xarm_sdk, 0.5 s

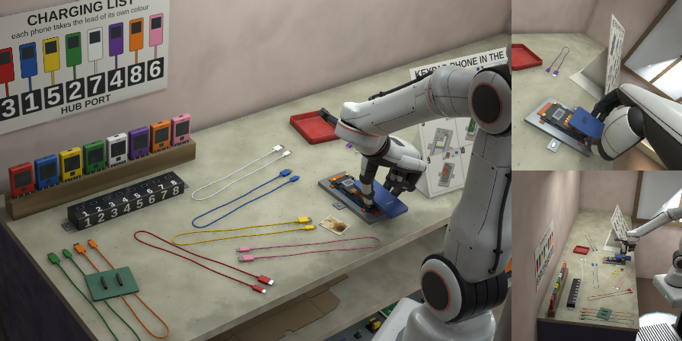R 343 -326 56, 5 -8 -100, -36 -93 6, 45, tips 21 36 177, 34 103 178, 9 102 178, -14 61 79, -31 59 72. Camera -144 1156 1139, 39 -72 -57, -85 -52 8
arm.set_servo_cartesian([343.2, -325.6, 56.4, 176.5, -4.3, -20.7])
arm.set_gripper_position(284)
arm.move_thumb(20.8, 35.8, 176.7)
arm.move_index(34.2, 102.6, 178.2)
arm.move_middle(8.8, 102.4, 178.0)
arm.move_ring(-14.1, 61.4, 79.5)
arm.move_little(-31.0, 59.5, 71.7)

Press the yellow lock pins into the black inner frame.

arm.set_servo_cartesian([343.5, -334.0, 44.7, 173.3, -4.8, -20.4])
arm.set_gripper_position(188)
arm.move_thumb(25.2, 75.6, 163.5)
arm.move_index(32.1, 83.4, 173.8)
arm.move_middle(8.0, 83.6, 172.0)
arm.move_ring(-14.2, 61.5, 79.4)
arm.move_little(-30.7, 59.5, 71.7)
